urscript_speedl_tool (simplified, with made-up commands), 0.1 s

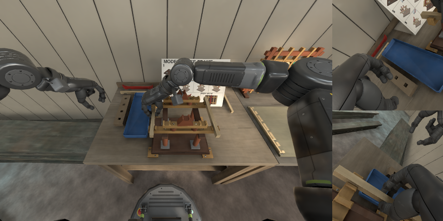R -56 374 307, -1 100 1, -100 -1 2, 9, tips 15 34 125, 24 57 126, 6 58 125, -10 43 56, -22 42 51. L -288 326 325, 0 100 -1, -42 -1 -91, 34, tips 15 -22 124, 23 -71 125, 7 -71 125, -10 -40 66, -22 -39 59. Base. Head 0 45. Camera 1348, 0 75 66, 100 0 0

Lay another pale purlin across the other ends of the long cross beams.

right: speedl(in_tool([0.000, 0.000, 0.000, 0.00, 0.00, 0.00]), a=5)
right: rq_move(255)
right: set_thumb([-0.010, -0.090, 0.020])
right: set_index([0.010, 0.030, 0.010])
right: set_middle([0.000, 0.030, 0.010])
right: set_ring([0.000, 0.000, 0.000])
right: set_little([0.000, 0.000, 0.000])
left: speedl(in_tool([0.000, 0.000, 0.000, 0.00, 0.00, 0.00]), a=5)
left: rq_move(164)
left: set_thumb([0.000, 0.000, 0.000])
left: set_index([0.000, 0.000, 0.000])
left: set_middle([0.000, 0.000, 0.000])
left: set_ring([0.000, 0.000, 0.000])
left: set_little([0.000, 0.000, 0.000])
set_base([0.000, 0.000, 0.00])
set_head([0.00, 0.00])
